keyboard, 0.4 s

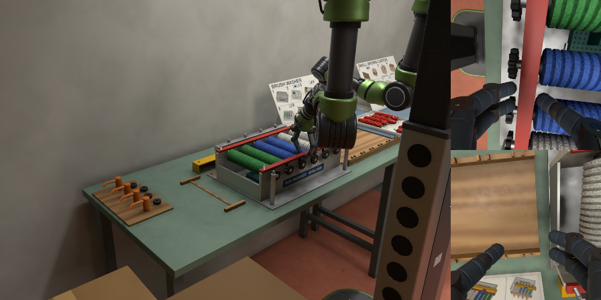R 443 556 1679, 0 100 0, -76 0 -65, 53, tips 0 -35 145, 12 35 147, -12 35 147. L 293 598 1400, 4 100 -5, -65 6 76, 24, tips 0 21 144, 12 -19 146, -12 -19 146. Base. Camera 719, 0 39 92, 100 0 0

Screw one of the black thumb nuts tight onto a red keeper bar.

L> a32 r30 s9 q2 z10 thumb 0 4 1 index 0 -4 1 middle 0 -3 1
